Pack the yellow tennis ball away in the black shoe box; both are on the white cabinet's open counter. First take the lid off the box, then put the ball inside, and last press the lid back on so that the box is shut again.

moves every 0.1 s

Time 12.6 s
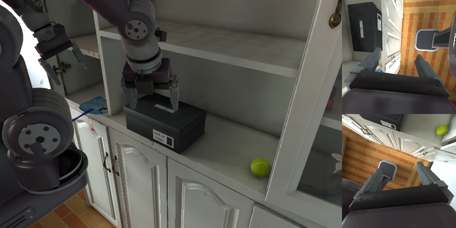C530 R492570389508593537599498484094e436478344 L420574445538592498431527433094e367477403

R500500500500500500460 L500500500500500500472
R501502502500500500460 L503501502501500500500
R502505504500499500460 L508502505502500500500
R504512510501498500476 L516505511504500499500
R506521516502497500500 L526508516506499499500
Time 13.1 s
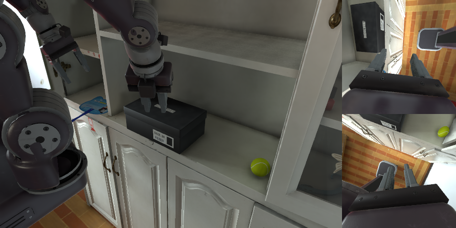C530 R493574392507592538599498486030e440477346 L425576448539592502431530434066e369477406

R509527521503497500500 L536512520508499498500
R510530523503496500500 L544514522510499497500
R510533524503496500500 L549516519511499497500
R510534524503496500500 L551517515511499496500
R510533524503496500500 L550517509511499494500
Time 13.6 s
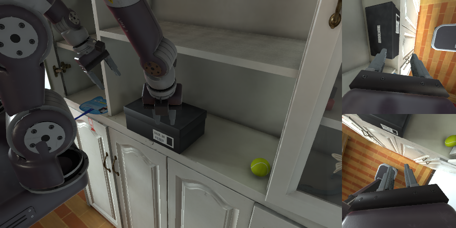C530 R499592406503590543600500493030e460482358 L450585459542589519434545440066e386481419

R510533524504495500500 L550517504511499494500
R510532524504495500500 L548516498511500494500
R510533524504496500500 L548516494511500493500
R509533524504496500500 L542520492512499491500
R509533525504496499500 L537526492514498489500
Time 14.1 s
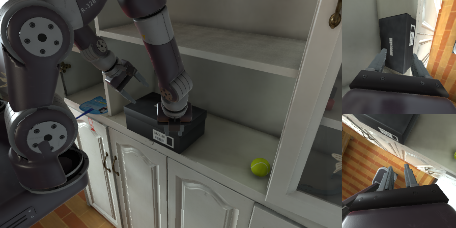C530 R505611419498588548600501502030e478496371 L475596458552577537441564450066e405494421

R510533526504496499500 L529534496515495487500
R510533526504496500500 L520541501517493485500
R510533526504496500500 L513546504518491483500
R510532525504496499500 L509549505519490482500
R509529523504496499500 L505546505518490483500
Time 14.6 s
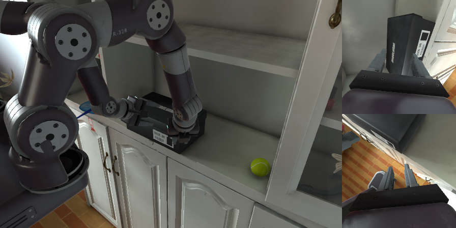C530 R511629433494585553600501510030e489515382 L485620460561545565468589468066e424525417

R508527521503496499500 L502540504516492485500
R506521516503497500500 L499530503512494488500
R503512511 L498520501508496492500
R501505506 L498510500505498495500
L498503500502499498500
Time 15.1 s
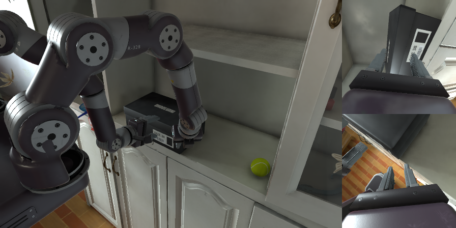C530 R513637439492583555599501513030e494527388 L486632461560524576485597481066e433552413

hold
R499499500
hold
hold
hold
R498498500 L498498500
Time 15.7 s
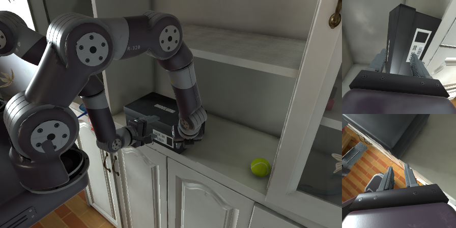C530 R514637439492583555599501513030e494527388 L486632461560524576485597481066e433552413

hold
R498498500
hold
hold
R498500501 L499499502501500499494
R498501503 L501500504
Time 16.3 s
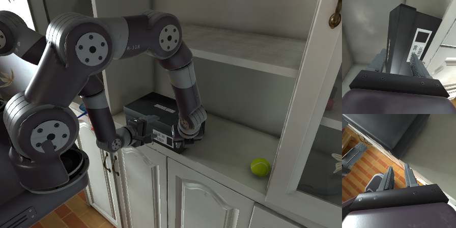C530 R513637440492583555599500513030e493527388 L486631461560524577485597482060e433552414

R497503506 L504501508503500498500
R497505509 L505501511504500497500
R497506511 L506501511504500496500
R497507511 L505501510504501496500
R496506511 L503500507503501498500
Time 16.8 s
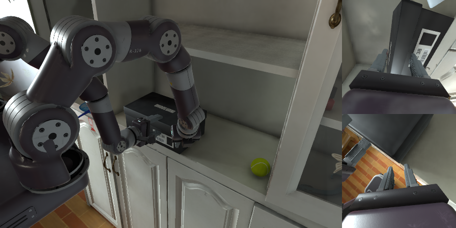C530 R513641445492583555599501513030e493530391 L490632467561516578491599488060e433559417

R496506511 L500499504502500499460
R497505510 L499499502501500499460
R497505509 L499500500500500500460
R497504507 L499499500500500500490
R497502505 L499499499500500500490
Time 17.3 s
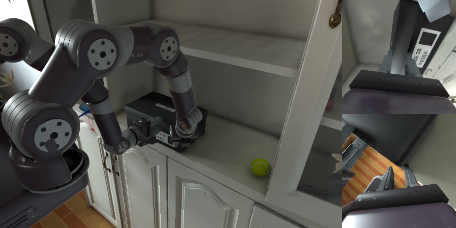C530 R511644450492583555599501513030e492534395 L490633468561513578491599490035e433560417

R496500504 L499499500500500500490
R494499503
R494499503 L498499500
R493499503
R494499503
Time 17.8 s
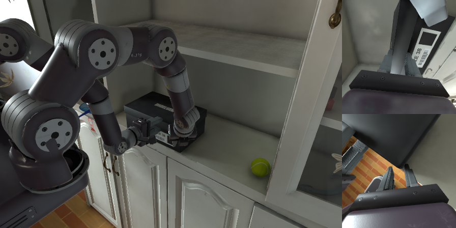C530 R510644452493583555599500513031e491535396 L490633468561513578492599490035e433560418

R494499503 L501499498499501500500
R495498503501499500500
hold
R495499502
hold
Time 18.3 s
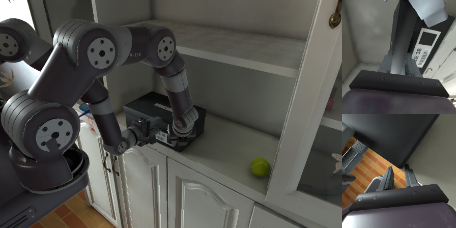C530 R510644452494583555599500512031e490535396 L489633468560513579492599490035e433560418

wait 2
R496498501
L502498498
R497499500 L502497498
L502495497
L501494497
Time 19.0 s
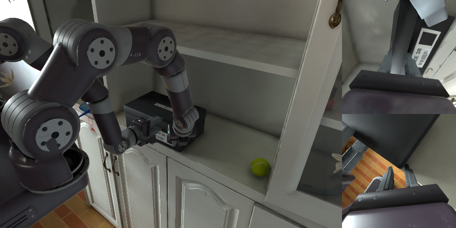C530 R510644452493583555599500512031e491535396 L490632468560514579491599490035e433559417

L501492498
L501491498
R498500500 L500492498
R500498499 L500494498
R504497495 L500493499
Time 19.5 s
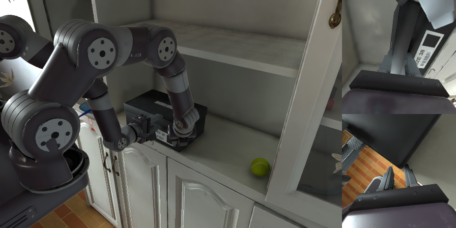C530 R510644451493583555599500513030e491535396 L490629468561514578491599489035e433556417

R508494490 L499491499
R510488484 L499485499
R510481480500500500540 L499480499
R507480482500500500540 L499480500
R503484486500500500540 L498484500
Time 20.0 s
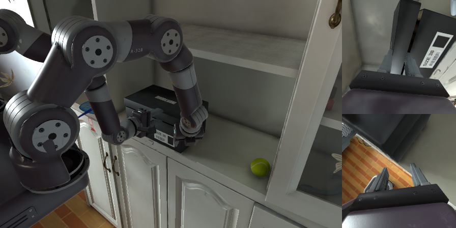C530 R516638444493583556599500513071e494529390 L490622468562514577491599489035e432549417

R500491492499500500524 L498491500
hold
L499499501
hold
R499499500 L498498500
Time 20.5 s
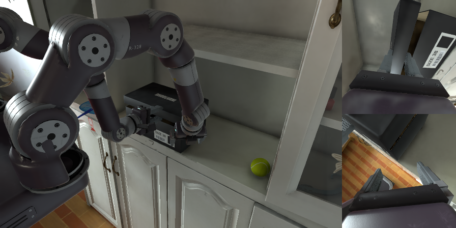C530 R516636442493583555599500513094e494526389 L490620468561514578491599489035e432547417

R501499499500502500500 L496494501499500498500
R504499498501506500500 L493490503498500496500
R508499498500511501500 L488483508495500493500
R512499497500515501500 L484476512493500490500
R515499497500518501500 L481473515491499488500
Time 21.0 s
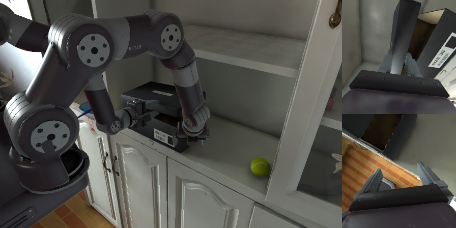C530 R520636441499583556600502498094e494527388 L486613471563514576501598481035e428540420

R516499496500519501500 L479473516491499487500
R516499495500520501500 L479472517491499487500
R516499495500520501500 L479472517491499487500
R516499495500519501500 L479473516490500486500
R516500495499519501500 L479473516491500486500
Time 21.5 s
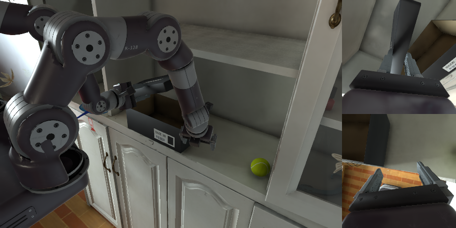C530 R530636439516583553593505463094e493527386 L476599479566513574523590463035e417527427

R517500495499520501500 L480474516491499487500
R516500495500519501500 L482476514492499489500
R516499495500519501500 L486482510494500492500
R516499495500520501500 L491488506497500494500
R516499495500520501500 L496494503499499497500
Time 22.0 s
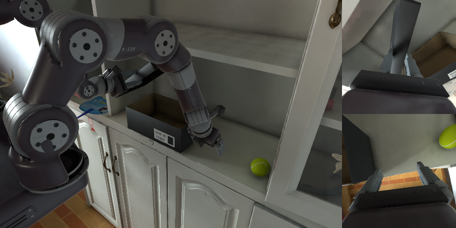C530 R539637436531584544573508433094e491529386 L468589485568511572539578451035e408519430

R517499494499519501500
R517499494499518500500
R516499495500519500500
R516499495501519499500 L498499499
R517499494502519498500
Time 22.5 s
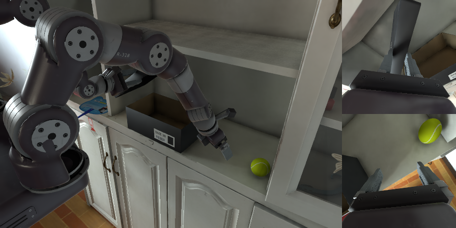C530 R548637433543585532545510412094e488536385 L468589486568511573539578452035e408519430

R518498494502520498500
R518498494501520498500
R518499494501519498500
R517499494502519498500
R517498493502520498500
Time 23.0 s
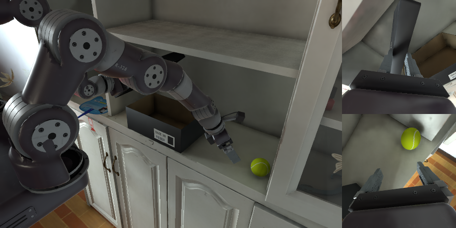C530 R558637430553583517512513402094e485547384 L468589486568511573539578452035e408519430

R517498493502520498500
R516498494501519497500e508512509
R516499494501519497500e511509511
R516498494502519498500e511510511 Le501501500
R516498493502519498500e512510511 Le502500501
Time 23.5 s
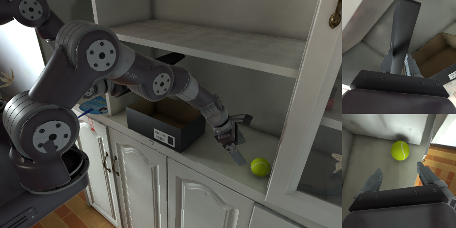C530 R567638427557582500476517404094e490552388 L468589486568511573539578452035e408519430

R515498493501519498500e512511511 Le503500501
R514499494501518498500
R510499496501513498500e510508508
R505498497501508499500
R502498498501504499500
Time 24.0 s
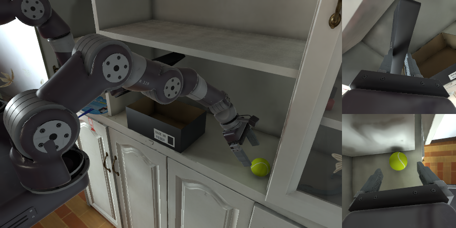C530 R574638424557581486451520415094e495556393 L468589486568511573539578452035e408518430

hold
Le495501498
hold
hold
R502504499
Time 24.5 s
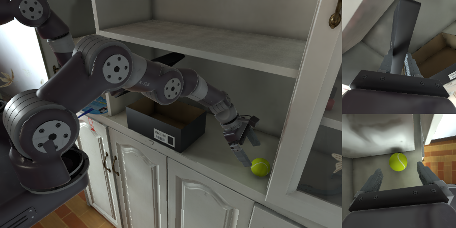C530 R574638424557581486450520416094e495557393 L468589486568511573539578452035e408519430

R506510498
R512518497
R518524497500500500500
R518525496
R515521496500500500460
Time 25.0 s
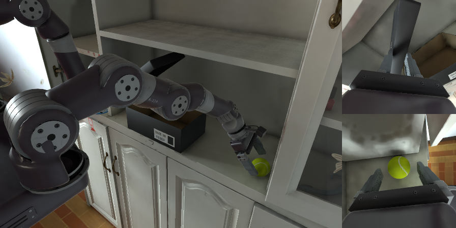C530 R582648423556581485450519416094e500570393 L468589486568511573539578451035e408518430

R509513497500500499460e508515501 Le502501501
R504506498501500499466
hold
hold
R497493502
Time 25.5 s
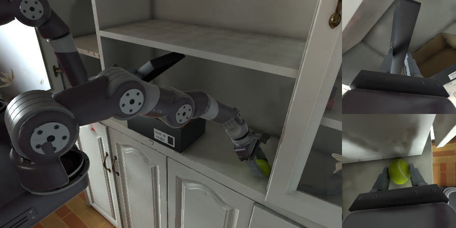C530 R585652422556581485450520416052e502574393 L468589486568511573539578452035e408518430

R493486504500500499500e499483506
R486473508499500498500 Le497502499
R481461512499499498500
R477456514499499498500
R477456514500498498500
